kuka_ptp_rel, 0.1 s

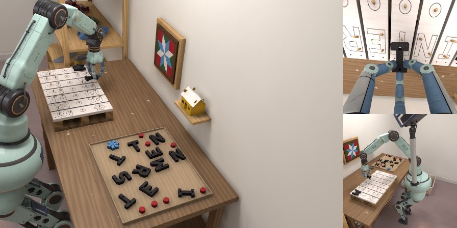R joints -38 29 90 -7 54 -23, 410 328 139, 0 0 -100, 43 90 0, 15, tips 0 -15 147, 13 7 146, -15 8 147. Torso joints 246. Base. Camera -41 -1250 1077, 42 70 -58, 88 -46 9

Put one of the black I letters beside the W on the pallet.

PTP_REL {A1 -2.47, A2 2.73, A3 -4.53, A4 -0.69, A5 2.37, A6 3.42}
GRIP(0.7)
SET_thumb({thumb_x -1.0, thumb_y -0.9, thumb_z 0.1})
SET_index({index_x 2.1, index_y 0.9, index_z 0.3})
